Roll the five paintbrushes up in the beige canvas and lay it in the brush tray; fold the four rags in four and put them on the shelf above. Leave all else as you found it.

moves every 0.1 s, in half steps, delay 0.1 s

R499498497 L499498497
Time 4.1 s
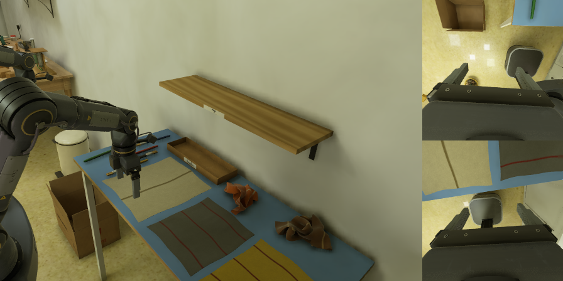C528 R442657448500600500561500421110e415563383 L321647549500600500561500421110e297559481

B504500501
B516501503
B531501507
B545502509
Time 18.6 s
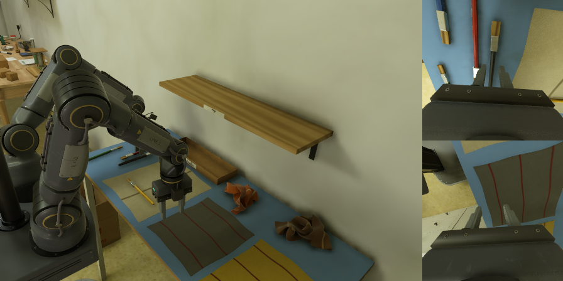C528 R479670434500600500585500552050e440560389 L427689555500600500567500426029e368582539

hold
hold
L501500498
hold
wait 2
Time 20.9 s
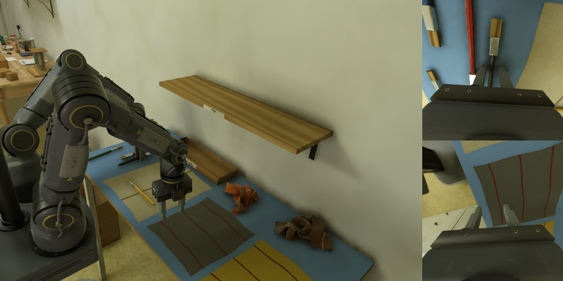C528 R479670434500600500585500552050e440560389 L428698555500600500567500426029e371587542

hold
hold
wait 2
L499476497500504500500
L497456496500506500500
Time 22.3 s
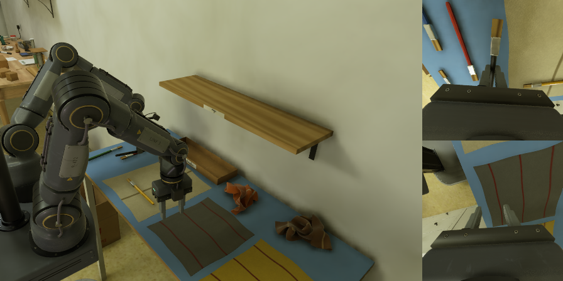C528 R479670434500600500585500552050e440560389 L430684547500600500543500410011e367580537

L521486434500538500500
L522488432500538500500
L521492434500538500500e519504495
L516496438500538500500
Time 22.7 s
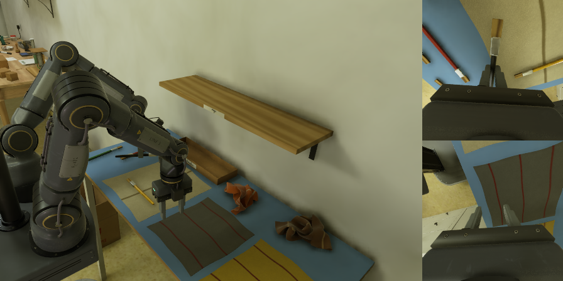C528 R479670434500600500585500552050e440560389 L434682534500600500516500401011e370578534

L515498444498536499500
L515500444498536499500
L516504443500538500500
L515508440500538500500
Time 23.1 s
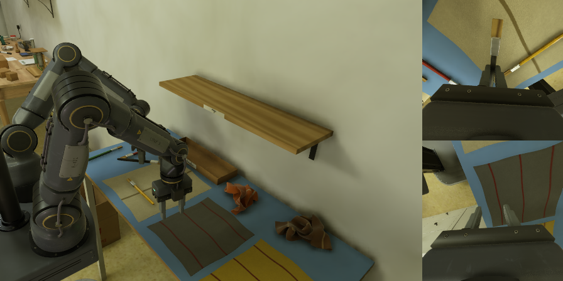C528 R479670434500600500585500552050e440560389 L438681521500600500489500401011e374579533

L514510442500536500500
L514510442500538500500
L515510444501538498500
L513514448499538497500
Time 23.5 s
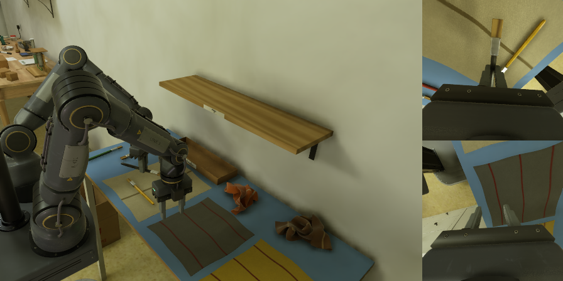C528 R479670434500600500585500552050e440560389 L442683509500600500461500408011e381581531

L512514454498538499500
L509516464500538500500
L506514473500536500500
L504516481500534500500
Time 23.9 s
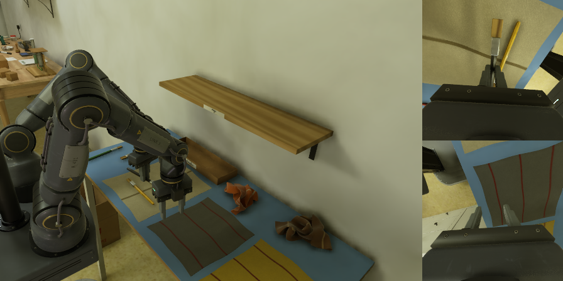C528 R479670434500600500585500552050e440560389 L445687499500600500437500423011e387584529

L500516491500522500500
L500518496e510516506
L498522499e510516506
L498524499e511516504
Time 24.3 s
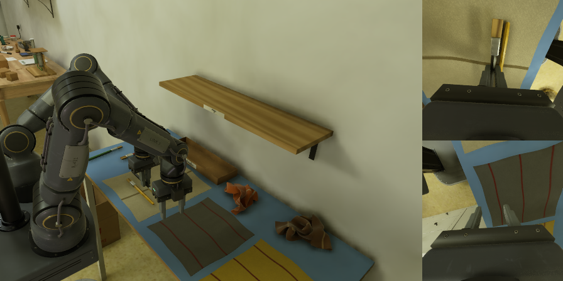C528 R479670434500600500585500552050e440560389 L446691496500600500425500434011e390588529

L498526499
L498526499
L498516499
hold
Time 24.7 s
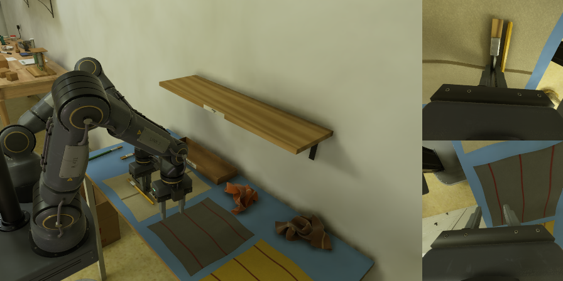C528 R479670434500600500585500552050e440560389 L446696496500600500425500434011e393591530

hold
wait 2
L499498502
hold
L497498501
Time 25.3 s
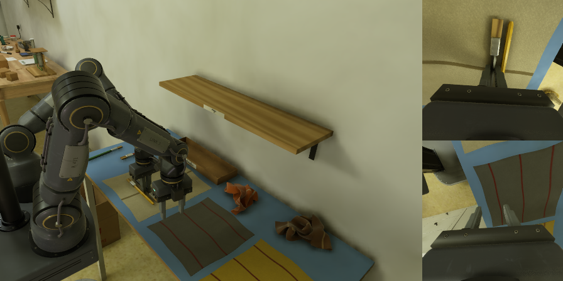C528 R479670434500600500585500552050e440560389 L446697496500600500425500434011e393591530

hold
hold
hold
L497500501500500500510
L497500501501500498507
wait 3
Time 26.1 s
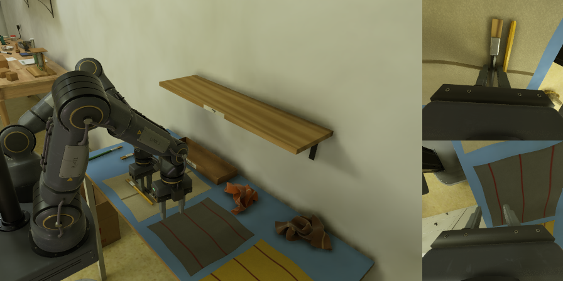C528 R479670434500600500585500552050e440560389 L446697497500600500425500434021e393591530

hold
hold
hold
hold
L498480499
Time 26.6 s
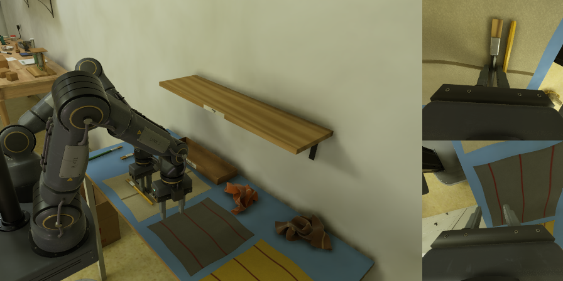C528 R479670434500600500585500552050e440560389 L446697497500600500425501434018e393591530

L497462501
L496458503
L495466504499498502500
L495472509499486502500
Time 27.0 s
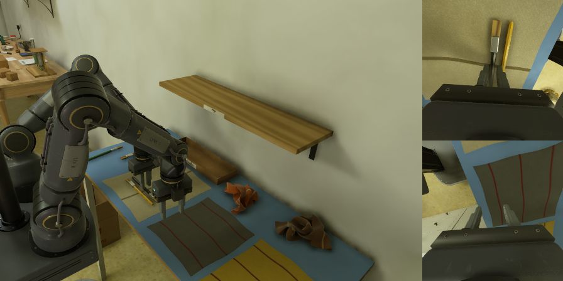C528 R479670434500600500585500552050e440560389 L445691497500600500425501434018e390588530

L491478516500472500503
L489480528500464500500
L485482540500464500505
L483482550500464500500
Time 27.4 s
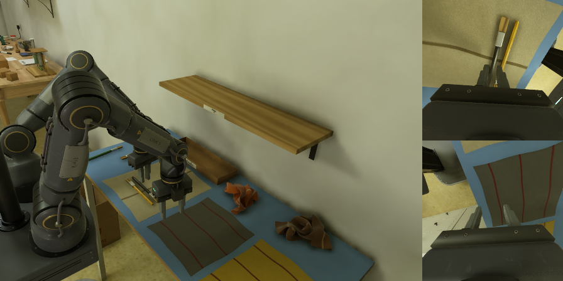C528 R479670434500600500585500552050e440560389 L444686500500600500437500422018e386584530

L481484558500466500500
L479486566500464500500
L478488568500464500504
L477490570500464500500e464496519
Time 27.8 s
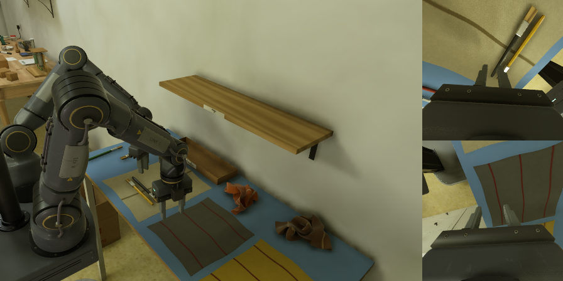C528 R479670434500600500585500552050e440560389 L441683512500600500460500408023e378581532

L478492568500466500500
L479492566500466500500
L479494562500464500500
L479498557502464501500
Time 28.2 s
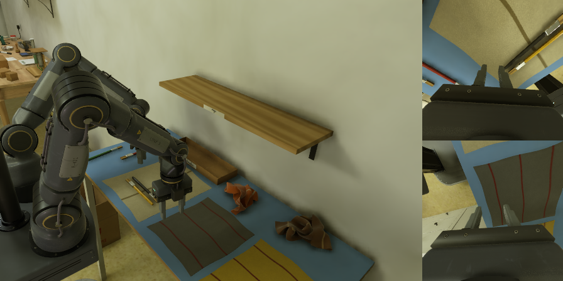C528 R479670434500600500585500552050e440560389 L436681527500600500485500401027e371580535

L481500554502464501500
L481504554500464500500
L481506554501466498500
L480508555501464498500
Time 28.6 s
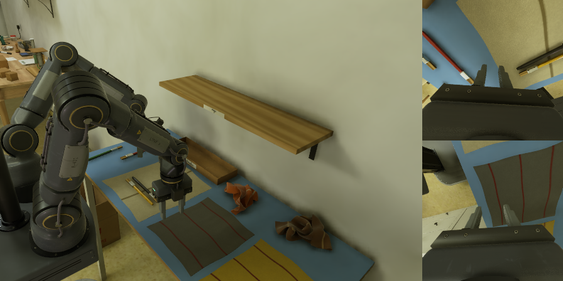C528 R479670434500600500585500552050e440560389 L433681539500600500512500401027e367579537

L482508552500464500500
L483510555500464500500
L482514552500466500500
L481516554500466500500
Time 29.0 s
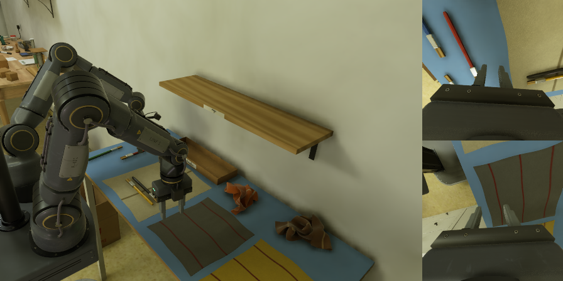C528 R479670434500600500585500552050e440560389 L429684551500600500538500407027e365581539

L481518554500466500500
L481520554500464500500
L483518550500466500500e497520517
L489512533500478500500e497514514
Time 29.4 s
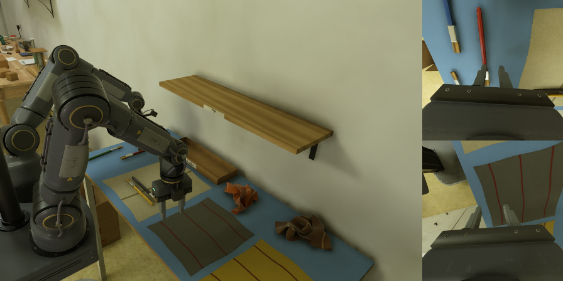C528 R479670434500600500585500552050e440560389 L425688562500600500560500420027e365583541

Le499506506
L498498499503500499500
R498500499 L499498497
hold
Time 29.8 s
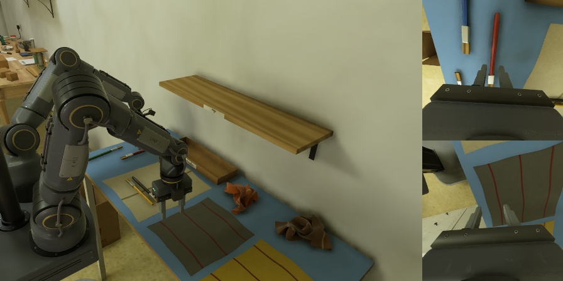C528 R479670434500600500585500552050e440560389 L424690567500600500568500426027e364585543

hold
hold
L498516499
L498530499
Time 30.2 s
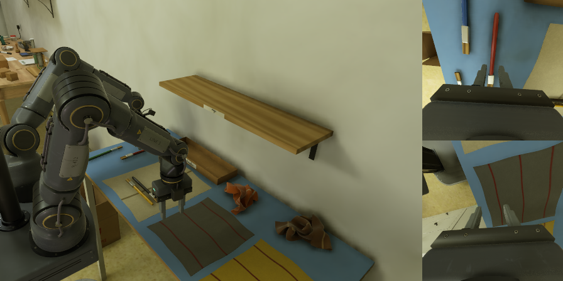C528 R479670434500600500585500552050e440560389 L424690567500600500567500426027e365585543

L498534499
L498528499
L498518499
L499510497
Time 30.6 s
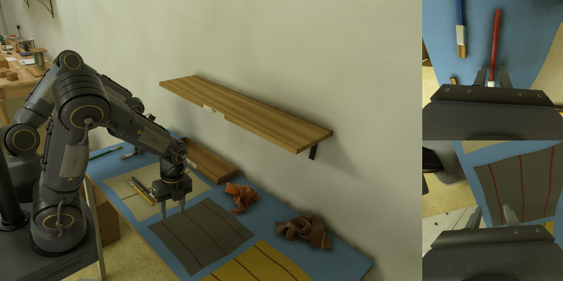C528 R479670434500600500585500552050e440560389 L424696567500600500568500426027e367588545

L499504497
hold
hold
L498498499500500500473
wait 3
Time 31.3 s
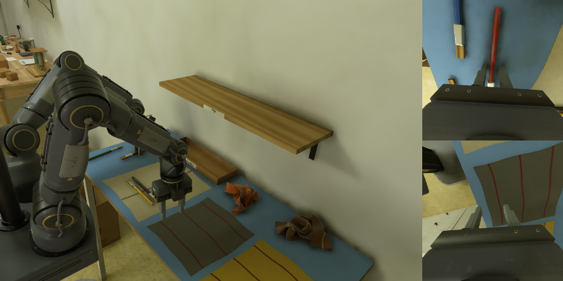C528 R479670434500600500585500552050e440560389 L424697566500600500568500426027e367589545

hold
hold
hold
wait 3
L498478499500502500500
